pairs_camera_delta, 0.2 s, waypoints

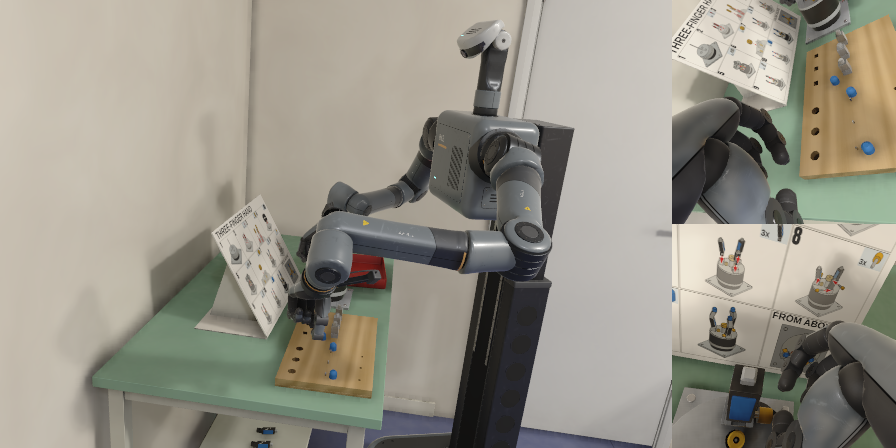R -62 119 1638, 9 99 -7, -88 12 47, 7, tips 17 29 107, 25 63 109, 6 44 75, -13 40 67. L -49 213 1054, -8 96 28, 38 29 -88, 12, tips 18 -27 108, 26 -66 109, 6 -44 75, -13 -40 66. Base. Camera 679, 8 -95 -29

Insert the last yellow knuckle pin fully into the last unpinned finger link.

R: position x=+0 y=+0 z=-4 rotation rx=+0.0 ry=+0.0 rz=+0.1 grip=+1 thumb thumb_x=+0 thumb_y=+0 thumb_z=+0 index index_x=+0 index_y=+0 index_z=+0 middle middle_x=+0 middle_y=+0 middle_z=+0 ring ring_x=+0 ring_y=+0 ring_z=+0 | L: position x=+0 y=+0 z=+0 grip=-1 thumb thumb_x=+0 thumb_y=+0 thumb_z=+0 index index_x=+0 index_y=+0 index_z=+0 middle middle_x=+0 middle_y=+0 middle_z=+0 ring ring_x=+0 ring_y=+0 ring_z=+0 | base forward=+0 left=+0 turn_left=+0.0
